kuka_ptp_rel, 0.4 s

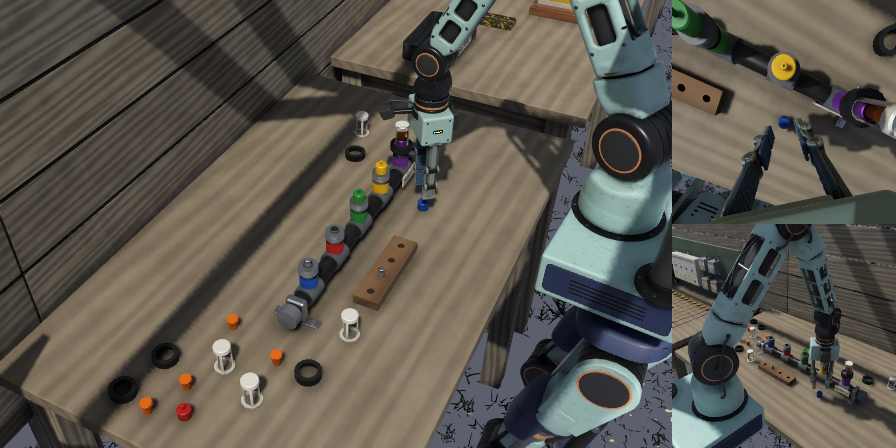R joints 19 28 12 126 -12 27 -43, 407 -56 67, 0 0 -100, 70 -71 0, 37. Torso joints 416. Base. Camera -97 1059 1004, 41 -64 -65, -85 -53 -1

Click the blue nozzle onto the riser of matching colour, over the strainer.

PTP_REL {A1 -0.37, A2 1.36, A3 -0.52, A4 -0.06, A5 -0.54, A6 -1.27, A7 0.39}
